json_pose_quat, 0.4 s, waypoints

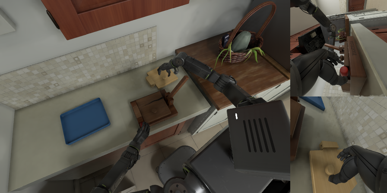R 643 -227 25, 0 0 -100, 83 56 0, 56, tips 12 5 104, 18 73 106, 3 74 105, -10 74 102, -23 75 91. L 412 137 22, 76 -43 -48, 22 88 -42, 44, tips 13 -11 104, 18 -67 106, 3 -68 105, -10 -69 102, -23 -69 91. Base. Camera 162 234 862, 43 -25 -87, -59 -80 -7
{"right": {"position": [0.643, -0.227, 0.025], "rotation": [0.000, 0.470, 0.883, -0.001], "gripper": 0.056, "thumb": [0.012, 0.005, 0.104], "index": [0.018, 0.073, 0.106], "middle": [0.003, 0.074, 0.105], "ring": [-0.010, 0.074, 0.102], "little": [-0.023, 0.075, 0.091]}, "left": {"position": [0.412, 0.137, 0.022], "rotation": [0.445, 0.002, 0.860, -0.248], "gripper": 0.044, "thumb": [0.013, -0.011, 0.104], "index": [0.018, -0.067, 0.106], "middle": [0.003, -0.068, 0.105], "ring": [-0.010, -0.069, 0.102], "little": [-0.023, -0.069, 0.091]}, "base": [0.000, 0.000, 0.000]}

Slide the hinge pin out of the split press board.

{"right": {"index": [0.018, 0.074, 0.106], "middle": [0.003, 0.073, 0.105], "little": [-0.023, 0.076, 0.091]}, "left": {"position": [0.428, 0.128, 0.013], "rotation": [0.448, 0.003, 0.860, -0.246], "gripper": 0.035, "thumb": [0.013, -0.018, 0.104], "index": [0.018, -0.062, 0.105], "middle": [0.003, -0.063, 0.105], "ring": [-0.010, -0.065, 0.102], "little": [-0.023, -0.067, 0.092]}}
